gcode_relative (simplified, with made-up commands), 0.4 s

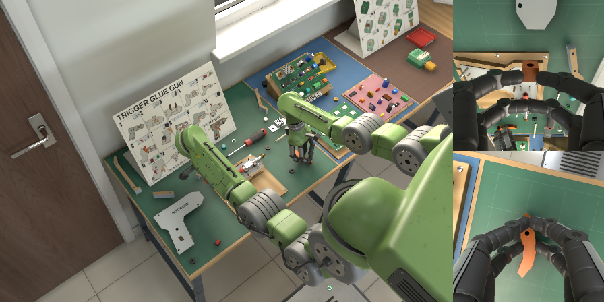R 501 -213 766, -39 -10 -91, -26 97 0, 0, tips 19 -4 146, 18 7 146, -18 15 146, -18 -13 146. L 601 150 858, 0 -24 -97, 100 -1 0, 12, tips 18 15 131, 18 -13 131, -18 -6 128, -18 6 128. Base. Camera -10 543 2009, 47 -35 -81, -60 -80 0

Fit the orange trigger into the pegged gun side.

T1 G91 G1 X0.8 Y1.0 Z18.0 A-0.1 B-0.2 C-0.7 S0.0
T1 M100 (thumb) 0.0 -4.0 1.7
T1 M100 (index) 0.0 5.5 2.7
T1 M100 (middle) 0.0 5.0 1.8
T1 M100 (ring) 0.0 -5.4 2.4
T2 G91 G1 X0.0 Y0.0 Z0.0 A0.0 B0.0 C0.0 S0.1
